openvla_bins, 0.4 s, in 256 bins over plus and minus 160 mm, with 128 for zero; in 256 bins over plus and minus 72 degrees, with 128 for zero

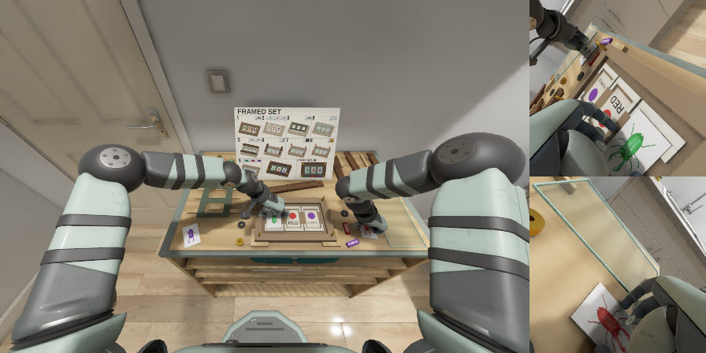R 366 187 634, 1 68 74, 99 10 -10, 30, tips 13 10 91, 13 69 92, 6 37 62, -8 34 55. L 33 146 638, -5 68 73, -100 -3 -4, 36, tips 13 -7 93, 13 -73 97, 6 -38 54, -9 -36 48. Base. Head 0 47. Camera 1450, 0 -68 -73

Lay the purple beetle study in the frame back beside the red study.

129 125 124 128 128 128 47 129 130 127 129 126 128 128 128 125 128 127 126 93 123 113 128 125 123 122 128 128 128 128 129 127 128 129 132 128 129 131 128 128 128 128 128
